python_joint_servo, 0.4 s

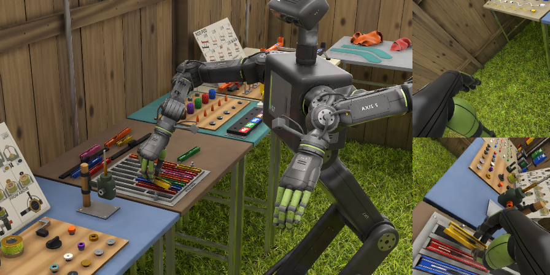R joints 73 45 -89 112 50 -54 34, 480 -104 869, 6 -7 -100, 76 65 0, 14, tips 15 32 124, 24 61 125, 6 61 126, -10 43 56, -22 42 50. L joints 48 129 -50 127 81 -55 58, 291 530 1057, 0 0 -100, -76 -65 0, 96, tips 15 12 123, 21 -106 124, 4 -106 125, -13 -107 122, -28 -104 102. Torso joints 410. Base. Camera 834 1650 1753, -27 -88 -39, -96 28 1
right.servo_j([1.276, 0.792, -1.555, 1.954, 0.871, -0.951, 0.599])
right.gripper.move(0.014)
right.move_thumb(0.015, 0.032, 0.124)
right.move_index(0.024, 0.061, 0.125)
right.move_middle(0.006, 0.061, 0.126)
right.move_ring(-0.010, 0.043, 0.056)
right.move_little(-0.022, 0.042, 0.050)
left.servo_j([0.839, 2.245, -0.880, 2.211, 1.416, -0.962, 1.016])
left.gripper.move(0.096)
left.move_thumb(0.015, 0.012, 0.123)
left.move_index(0.021, -0.106, 0.124)
left.move_middle(0.004, -0.106, 0.125)
left.move_ring(-0.013, -0.107, 0.122)
left.move_little(-0.028, -0.104, 0.102)
torso.move(0.410)
base.move(0.000, 0.000, 0.000)

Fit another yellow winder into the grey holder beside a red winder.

right.servo_j([1.259, 0.754, -1.575, 1.886, 0.905, -0.864, 0.464])
right.gripper.move(0.000)
right.move_thumb(0.016, 0.044, 0.121)
right.move_index(0.023, 0.056, 0.123)
right.move_middle(0.006, 0.054, 0.123)
right.move_little(-0.021, 0.041, 0.051)
left.servo_j([0.839, 2.245, -0.879, 2.211, 1.417, -0.962, 1.016])
